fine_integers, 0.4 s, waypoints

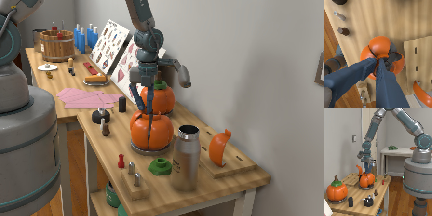R 485 124 147, 1 0 -100, 90 -43 1, 6. Base. Camera 129 -902 622, 34 85 -40, 93 -35 5
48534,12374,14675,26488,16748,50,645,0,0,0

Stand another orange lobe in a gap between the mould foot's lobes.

48008,12664,14791,26494,16753,45,0,-2,-72,0
